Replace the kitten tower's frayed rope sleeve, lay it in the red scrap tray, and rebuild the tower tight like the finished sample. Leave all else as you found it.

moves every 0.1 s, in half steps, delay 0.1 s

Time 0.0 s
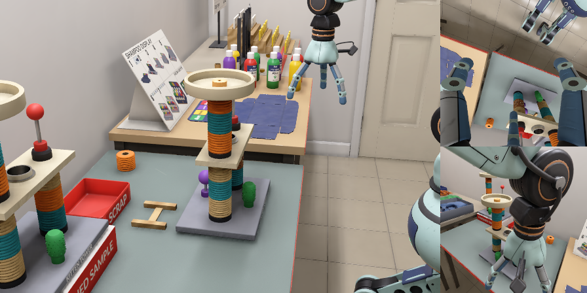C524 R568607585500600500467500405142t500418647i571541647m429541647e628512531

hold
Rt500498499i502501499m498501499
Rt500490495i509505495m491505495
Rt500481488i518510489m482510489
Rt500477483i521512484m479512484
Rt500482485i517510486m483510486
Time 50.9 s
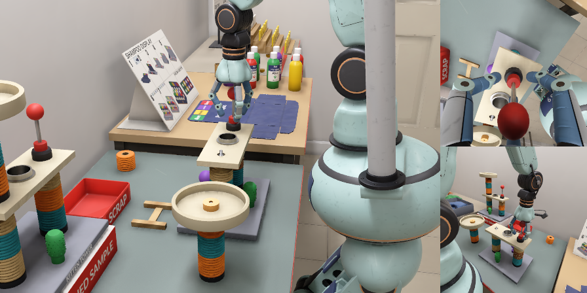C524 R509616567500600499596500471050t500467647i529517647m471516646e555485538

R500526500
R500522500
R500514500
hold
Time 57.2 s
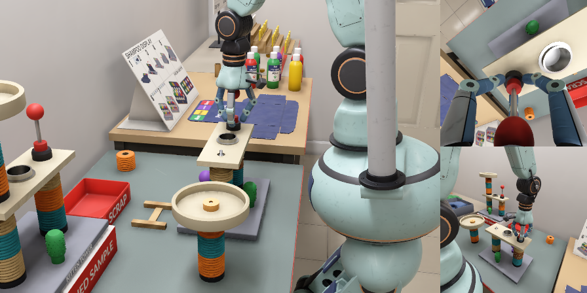C524 R509619566500600500403500477035t500475646i523513647m478513647e552486540

R500500500500610500500
R500500500500610500500
R500500500500610500500i499500500
R500498500502610501500
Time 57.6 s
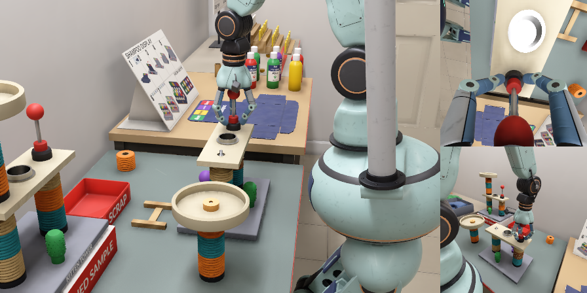C524 R509619566500600500417500556036t500474647i523513647m478513647e552486540

R500498500502608501500
R500500500500610500500
R500500500500610500500
R500500500500608500500
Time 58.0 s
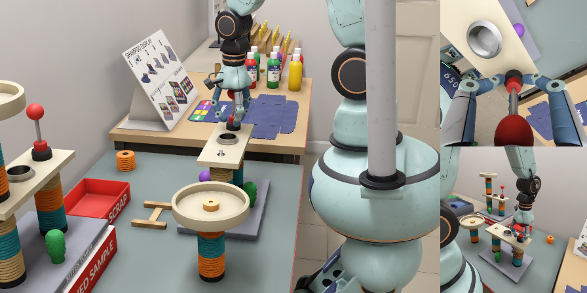C524 R509619567500600501484500599035t500474647i522513647m478513647e552486540

R500500500500608500500
R502500501500612500500
R500500500502608501500
R500500500502608501500
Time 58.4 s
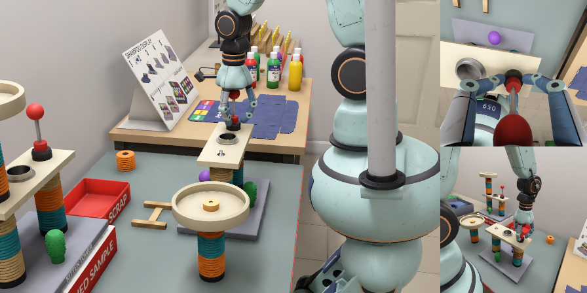C524 R509618567500600500560500580035t500474647i522513647m478513647e552486540

R500500500500610500500
R500498500500610500500
R500498500502610501500
R500500500502600501500
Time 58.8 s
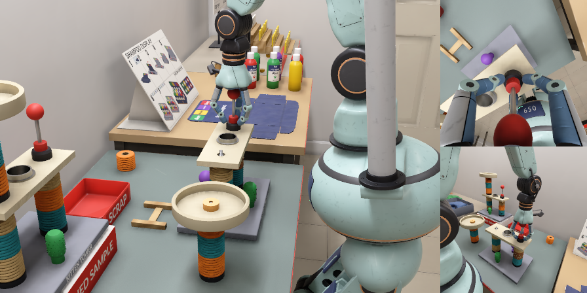C524 R509618567500600500599500511035t500474647i522513647m478513647e552486540

R501500498500566500500
R500500500
R500500500500504500500
Rt500506500i495497500m505497500
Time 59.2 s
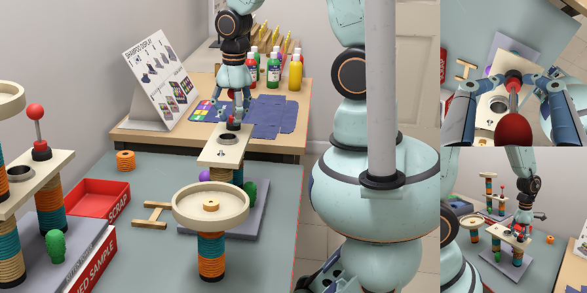C524 R509618567500600500596500472035t500474647i522513647m478513647e553486540

Rt500504499i498499499m502499499
Rt500505499i494496498m507496498
Rt500505500i496497500m504497500
Rt500503501i497498501m503498501
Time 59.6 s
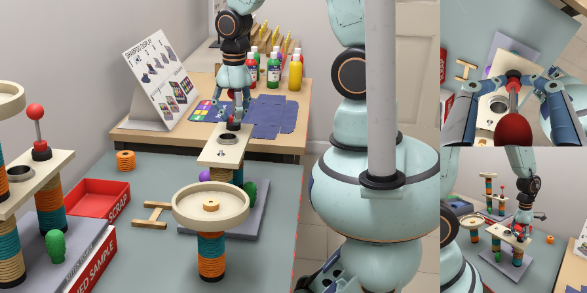C524 R509618567500600501596500472026t500479646i518511646m482510646e553486540

Rt500499501i498499501m498501501
Rt500501499i499499499m502499499
Rt500505498i494497497m506496497
R500502500500492500500t500505498i495497497m506497497
R500500500500454500500t500503499i496498498m505497498
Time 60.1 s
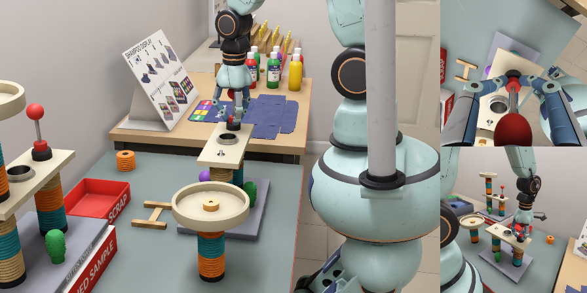C524 R509618567500600500596500473023t500481646i516510646m483510646e553486540

R500500500500414500500t500504499i496497498m506497498
R500500500500394500500
R500500500500390500500t500504498i495497498m506497497
R500500500500390500500t500505497i494496497m507497496
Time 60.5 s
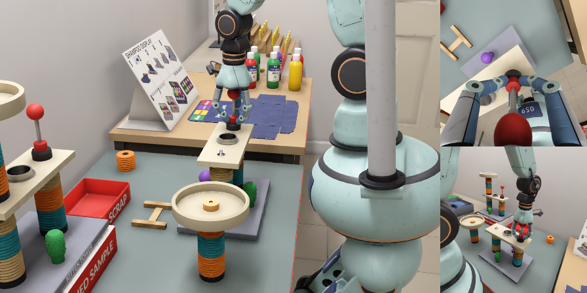C524 R509618567500600501594500534022t500481647i516510646m483509647e553486540

R500502500500388500500m508496496
R500500500498388499500t500506497i493496496
R501500498498390499500t500506498i493496497
R501500498500388500500
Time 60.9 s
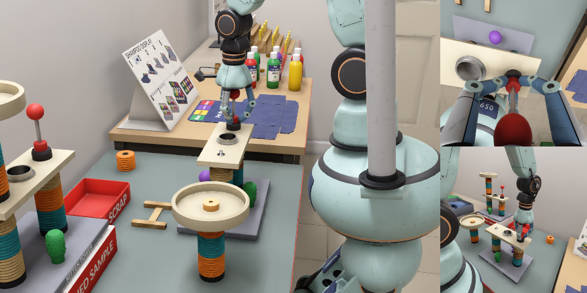C524 R509618567500600500538500592022t500481646i516510646m483509646e553486540

R503500499500390500500
R503500499498390499500
R502500501498390499500
R502500501500390500500
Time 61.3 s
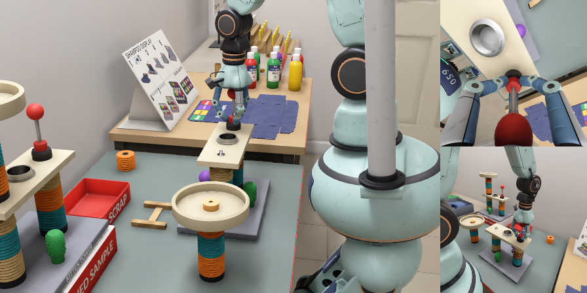C524 R509618567500600500459499591022t500481646i516510646m483510646e553486539

R502500501501388498500
R502500501499388497500
R502500501499388497500
R502502501500392500500
